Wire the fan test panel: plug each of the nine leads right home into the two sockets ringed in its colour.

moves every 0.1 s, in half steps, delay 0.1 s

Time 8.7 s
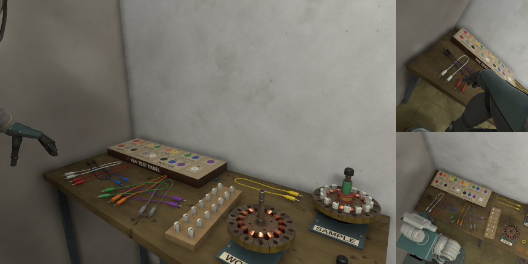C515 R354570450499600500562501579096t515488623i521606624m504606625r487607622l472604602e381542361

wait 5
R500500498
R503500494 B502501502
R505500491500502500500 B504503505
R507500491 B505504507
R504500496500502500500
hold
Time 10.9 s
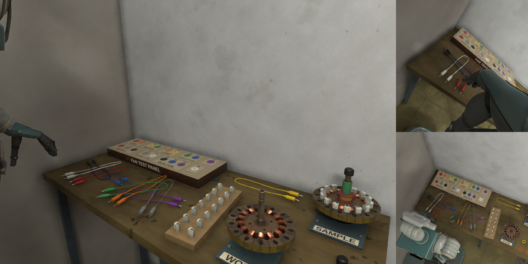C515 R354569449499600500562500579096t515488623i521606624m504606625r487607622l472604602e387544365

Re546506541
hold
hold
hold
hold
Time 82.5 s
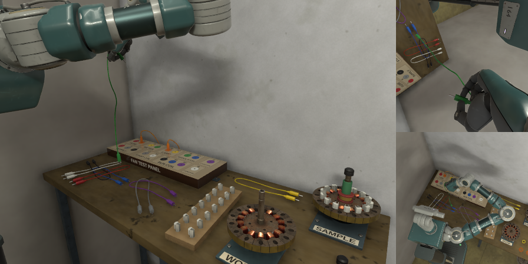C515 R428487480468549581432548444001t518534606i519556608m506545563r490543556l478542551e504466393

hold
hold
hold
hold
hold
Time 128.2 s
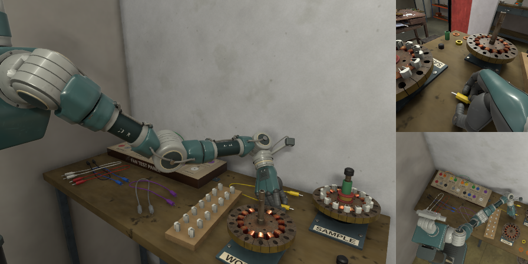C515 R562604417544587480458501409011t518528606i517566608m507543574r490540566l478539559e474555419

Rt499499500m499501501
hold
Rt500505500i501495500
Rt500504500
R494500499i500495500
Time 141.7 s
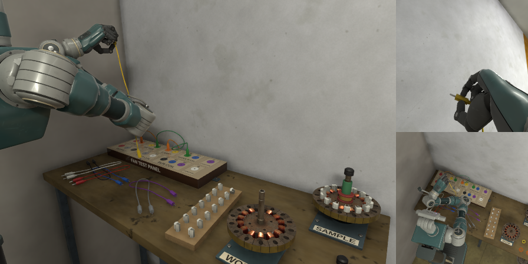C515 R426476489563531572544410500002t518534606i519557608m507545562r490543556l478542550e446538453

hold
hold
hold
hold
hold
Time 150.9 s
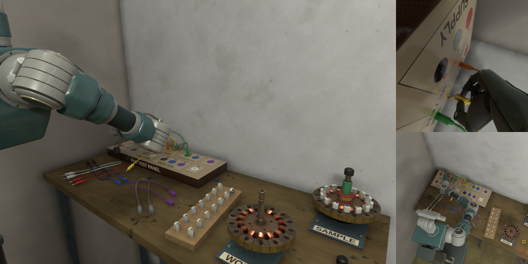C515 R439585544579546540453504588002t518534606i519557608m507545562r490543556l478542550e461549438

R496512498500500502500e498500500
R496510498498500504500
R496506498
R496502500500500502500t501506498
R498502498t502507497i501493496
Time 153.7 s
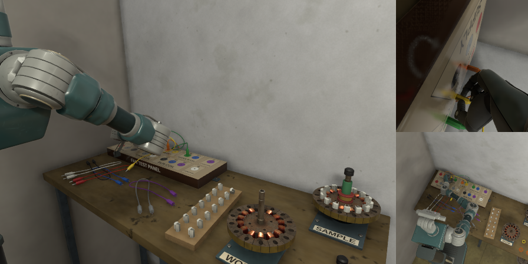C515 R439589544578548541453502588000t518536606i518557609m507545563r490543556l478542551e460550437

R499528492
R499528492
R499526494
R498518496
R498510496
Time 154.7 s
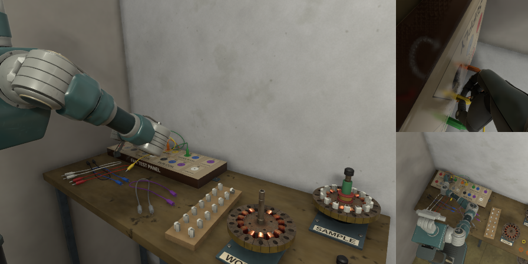C515 R439590544578548540453503588000t516536606i518558609m507545563r490543556l478542551e460551437

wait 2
Rt502513493i503486492
Rt500499500i500499500
Ri500501500
Rt500498500i500502500
Rt500498499i500502499
Rt500497500i500502499
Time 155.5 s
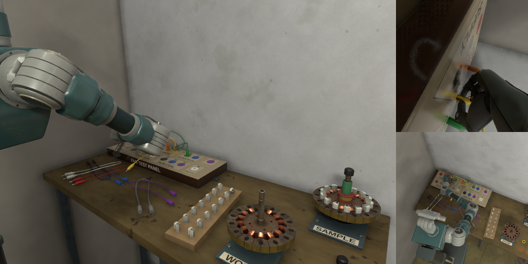C515 R438590543578548540453503588004t516534606i518560609m507545563r490543556l478542551e460551437

Rt500493502i499507499m500499504r500500503l500499501
Rt501496500i499506499m500499506r500499504l501497503
Rt501498500i499503499m500500506r500498507l501498505
Rm500500506l500499503
Ri500499500m500500505r500500504l500500502
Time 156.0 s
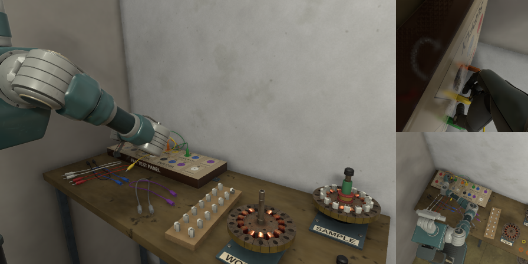C515 R438590543578548540453503588011t517529606i517566608m507544570r490541562l479539556e460551437

R498496500m500499504r500500502l500500502
R492496495r500500502
R483494490l500500502
R473486487r500500502l500500502
R470468484498500504500e501490508
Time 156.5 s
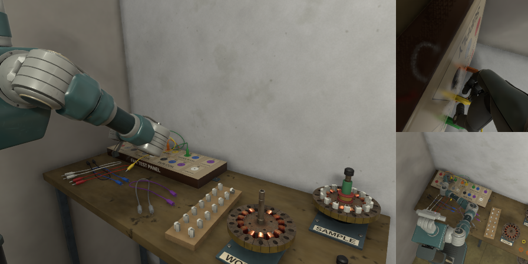C515 R436588542578548540453503588010t517529606i517565608m507543574r490541565l478539558e460551437

R476448485495500508500e511480511
R485428490493500511500e517470514
R489426495492502513500
R492440497495502509500
R494464497497500506500
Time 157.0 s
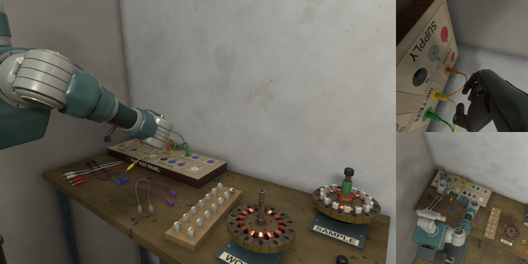C515 R431573540573557537453503588010t517529606i517565608m507543574r490541566l478539559e463545440

R498484498498500502500
hold
R498500500
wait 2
R497498492500500504500t500499500i500501500
R498498482497498510500
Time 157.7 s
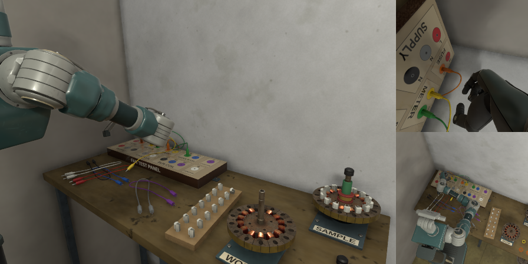C515 R431571540572558537453504588010t517529606i517565608m507543574r490541566l478539559e464544440

R500500468494494519500
R501500456491492525500
R502500448487490529500
R500500444486490533500
R500500444484490534500
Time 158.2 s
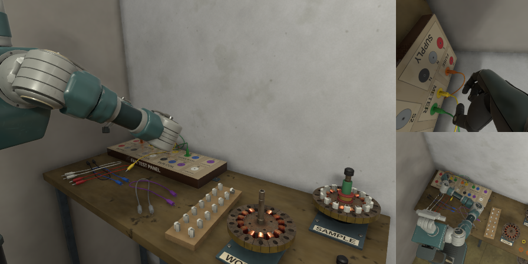C515 R431571529556575536446500584011t517528606i517566608m507543574r490541566l478539559e473546430

R500500444484488532500
R500500444484488532500
R500502444482488532500e541490454
R500500446480488532500
R500500446480486532500
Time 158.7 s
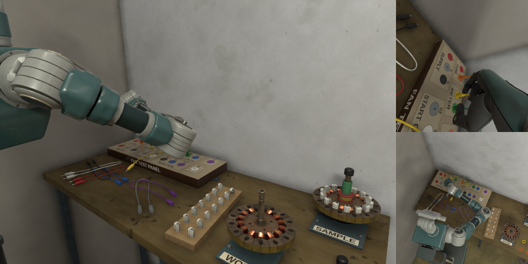C515 R430572514526592528439494579011t517528606i517566608m507543574r490541566l478539559e484544418

R498500443480486532500
R500504444481486530500
R500518450483486526500
R499536460483488524500
R497554475488492517500
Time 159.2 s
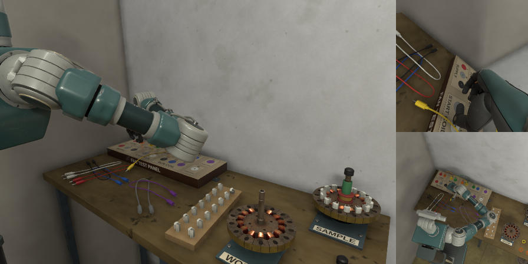C515 R430575499498599514431488572011t517528606i517566608m507543574r490541566l478539559e489544406

R497562490493496509500
R496558496
R496544498500500502500
R498526498
hold
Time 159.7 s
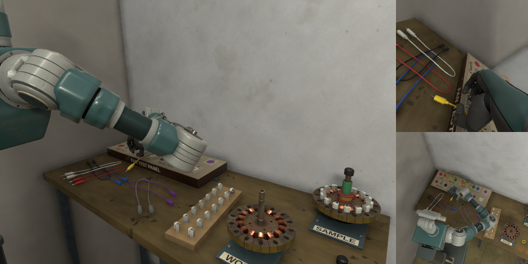C515 R429588497490599509431486571011t517528606i517566608m507543574r490541566l478539559e487549403

hold
hold
R487504490500504498500
R476510479502508496500
R468518466505510494500
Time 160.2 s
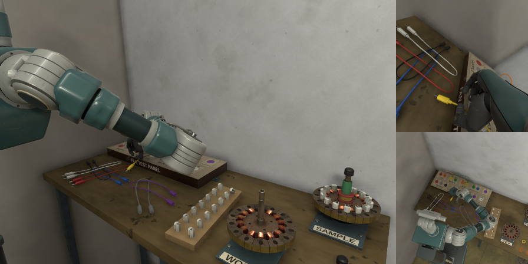C515 R428590495492599510432487573011t517528606i517566608m507543574r490541566l478539559e487550402

R466520464505512494500
R476524477502510496500
R491526493
R500526504
R503522506
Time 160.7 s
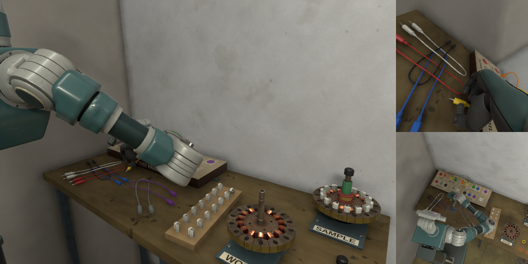C515 R424597491495599513437487576011t517528606i517566608m507543574r490541566l478539559e485554397

R505518507
R503514506
R502508504
hold
Rr500499500
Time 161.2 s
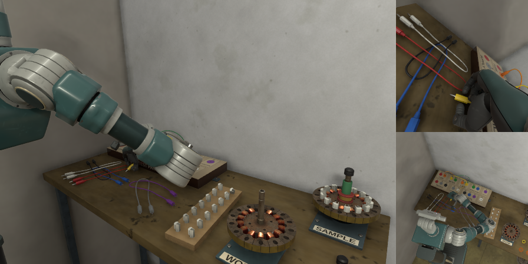C515 R425600492495599513437487576011t517528606i517566608m507543574r490541566l478539559e484555398

R498500500
hold
hold
Rr499500499
R498502500
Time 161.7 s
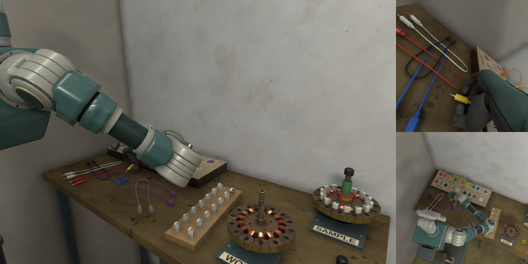C515 R425600492495599513437487576011t517528606i517566608m507543574r490540566l478539559e484555398

hold
hold
hold
Rt501505500i501495500r501500500
R500498502
Rt500504500i500495500
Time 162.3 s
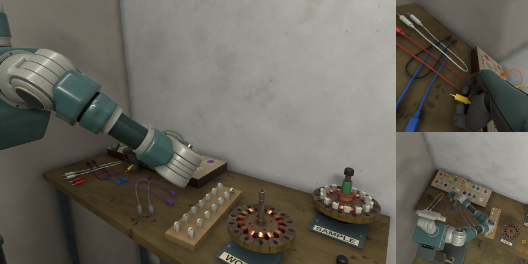C515 R425600492495599513437487576006t518532606i518563608m507543574r490540566l478539559e484555398

Ri500495500
R500500500t500501500i501495500
Rt500502500i501495500
Rt500499499i500499499
Rt500503498i500496498m500500499r500501499l501500499
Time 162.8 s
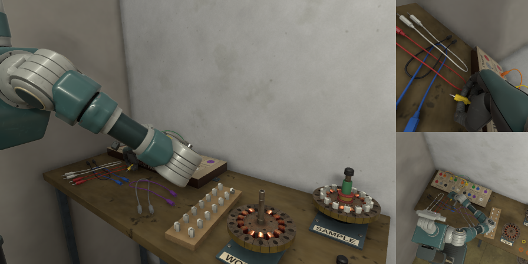C515 R425600492495599513437487576003t517533607i519558609m507543574r490540565l478539559e484555398

Rm500500497r500500497l501500497
Ri501496498
Rt501504499i501496498m500500497r500500497
R498494500m500500497r500500497l500500498
R498486500m500500497l500501498
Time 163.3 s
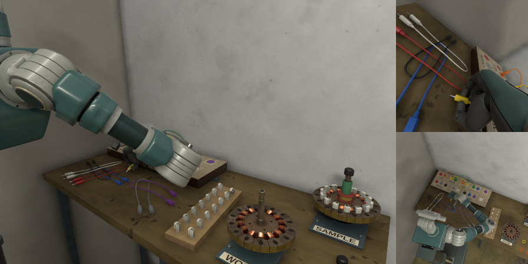C515 R425600492495599513437487576002t518534606i519557608m507543570r490540562l479539556e484555398

R498482500t500503499m500500497r500500497l500501498
R496480500t500502499i500497499r500501498
R496476500m500501499r500502499
R496474498
R498474498m500500501r499501501
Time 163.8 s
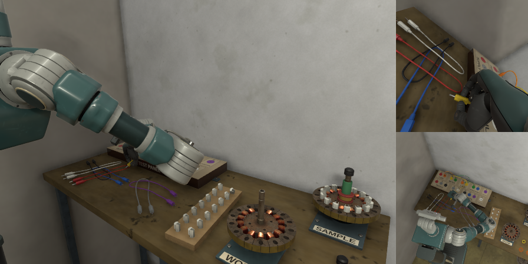C515 R425594492495599513437487576002t518534606i518557608m507544567r490541559l479540554e486553399

R498478500
R496486500
hold
hold
hold
R498480500t500504498i501495497
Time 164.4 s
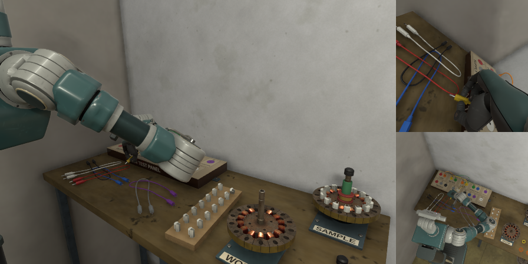C515 R425591492495599513437487576002t518534606i518557608m507543568r490542560l478540554e486552399

R498458500i501494497m500501498r500501498l500501499
R498432500502500498500t500505498m500500497r500501497l500501498
R500414500
R508412505503500494500m500501498r500501498l500501498
R517426512508498487500
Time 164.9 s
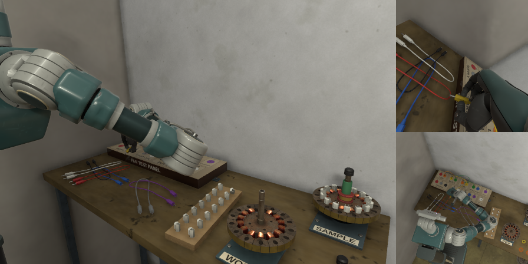C515 R426575493496599514437487576001t517534606i518557608m507544565r490542557l478541552e489546403

R532454522514496479500
R545480527519494474500
R551496530519492472500
R549498532521492470500
R549500532523492470500
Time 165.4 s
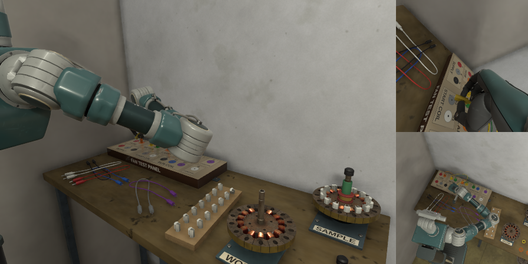C515 R437567500515595528430490571002t517534606i518557608m507545564r490543557l478542551e492541404

R551500530523492472500m500500499r500500499
R551500530525492473500
R549500530525492473500
R549500530525490473500
R549498530525490475500
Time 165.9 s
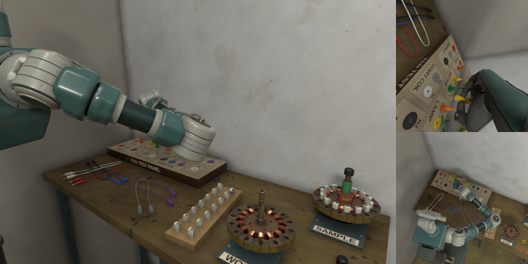C515 R452567509535579550423494564002t517534606i518557608m507545563r490543556l478542551e494539400

R549500530527490475500
R549502530527490475500
R547506529527490477500
R543514527525490479500
R530534518520492484500
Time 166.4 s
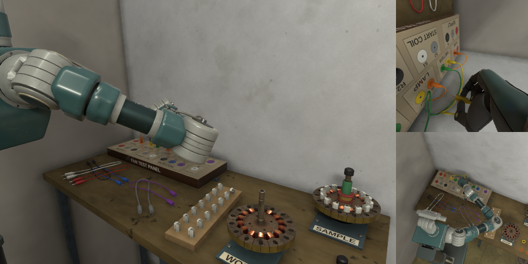C515 R467567518545556570417498556002t517534606i518557608m507545563r490543556l478542551e495540396

R515550510513496489500
R504552504509498493500
R498540500
R496522498
hold
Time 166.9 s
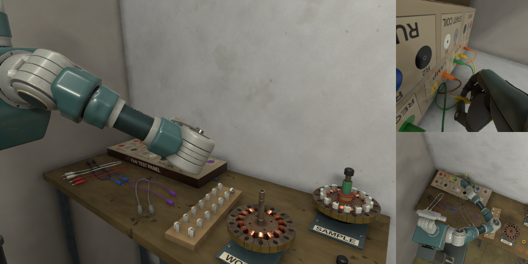C515 R471578520547546576415499553002t517534606i518557608m507545563r490543556l478542551e492546394

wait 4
R496496500
hold
hold
hold
R497500490498500502500
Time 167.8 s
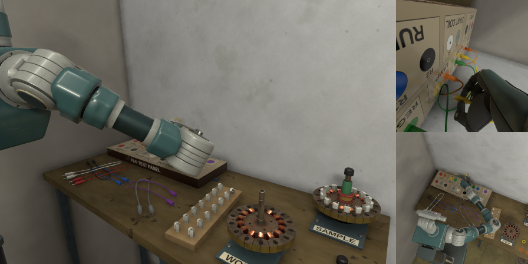C515 R471578520547546576415499553002t517534606i518557608m507545563r490543556l478542551e492546394

R494500481493500507500
R493502475491500511500
R491506473491500511500
R492518479
R495528491498500504500
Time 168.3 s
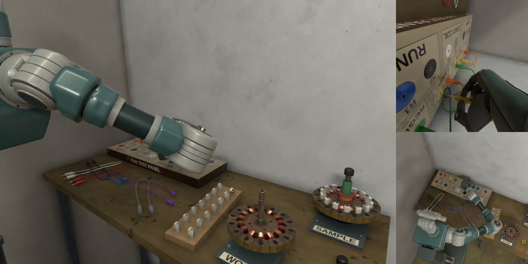C515 R469580514543554573415496553002t517534606i518557608m507545563r490543556l478542551e494543391

R498526504
R499516510
R500508514
R502502518
R502498518
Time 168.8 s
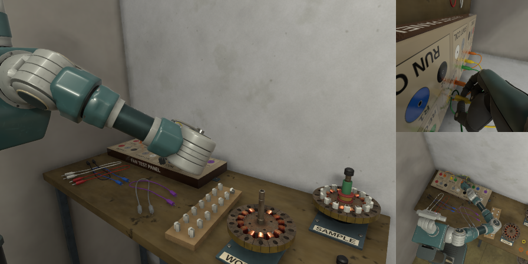C515 R470584517543554572415496553002t517534606i518557608m507545563r490543556l478542551e493544393

R500498516
R499498510
hold
hold
hold
hold
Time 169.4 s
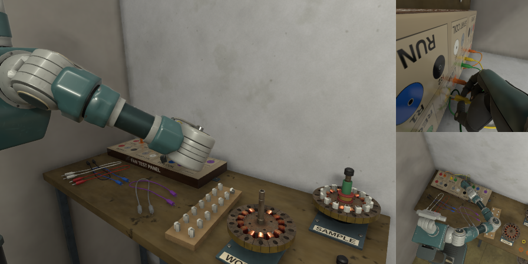C515 R470584520543554572415495553002t517534606i518557608m507545563r490543556l478542551e493544396

hold
R496500498
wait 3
R500502500
R500504500498500500500
R498506500
R496508500
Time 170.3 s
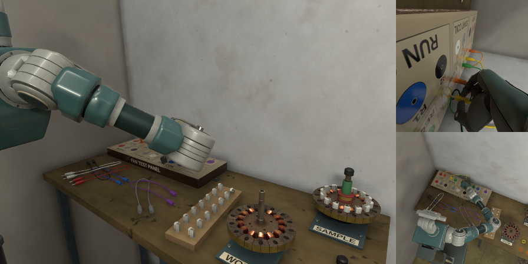C515 R471585520543555572415496553002t517534606i518557608m507545563r490543556l478542551e493544396

R494510497
R496510496
Rt501506497i501494497
Rt501507497i501493497
Rt502508496i502492496
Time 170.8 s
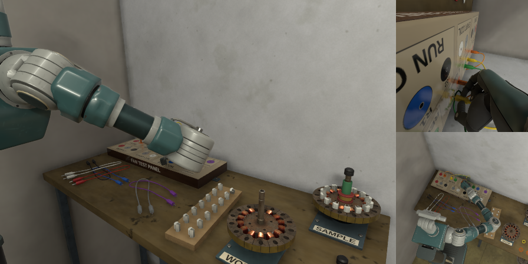C515 R470587519543555572415496553002t517534606i518557608m507545563r490543556l478542551e492545396

Rt502509496i502491495
Rt502512494i503487493
R498506498t503520488i504481487m500500501r500500501l501499501
R498510496t503523486i505479485l501500500
R501514494t504524484i506478483m499500500
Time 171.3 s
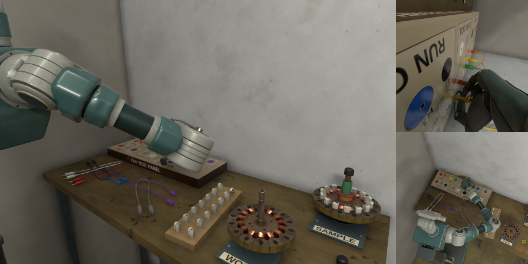C515 R470587519543555572415496553001t517535606i518556608m507545563r490543556l478542551e492545395

R501518494t504525484i506476482m500500499r500500499
R502522496t505524483
R502524496
R503522494
R503526494
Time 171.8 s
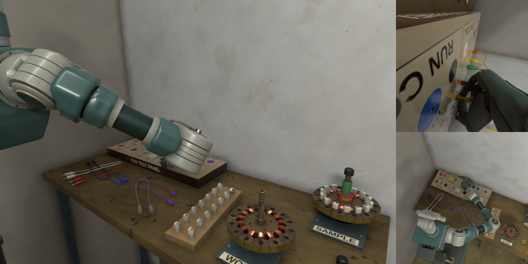C515 R470589519542554573415495553000t516536606i518557609m507545563r490543556l478542551e492546395

R503528494
R503526494
R500520496
R500512496
R498506496
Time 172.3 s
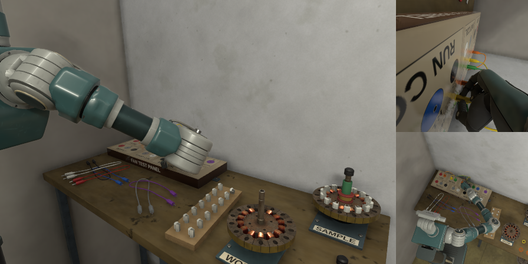C515 R470589519542554573415495553000t516536606i518557609m507545563r490543556l478542551e492546396

R498502498
hold
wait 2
Rt504522485i505477483m500500501r500500501
Rt503512493i503488491m500499505r500499502l500499501
Rt502499499i500502497m499499509r500498507l500499504
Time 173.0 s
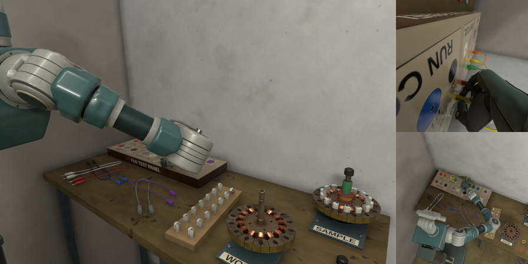C515 R470589519542555572415495553000t516536606i518557609m507544564r490542557l478542551e492545395

Rt501493502i499508499m499501508r500498505l501498505
Rt501492502i499509500m500498505l500498505
Rt500492502m500499503r500500502l500499502
Rt500498499i500502500m500500502r500500502l500500502
Ri500499500m500501503r500500502l501500502
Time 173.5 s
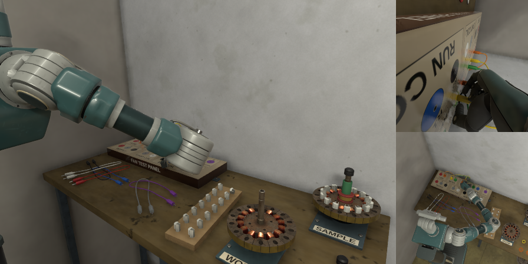C515 R471589519543555572415496553012t517528607i518566608m506543573r490540564l479539558e492546395

Rr500500502l501500502
R496498500t500501500r500500502l500500503
R496498500r500500502l500500503
R494498497l500500501
R489494487
R483490476
R481476472498500502500m500500499
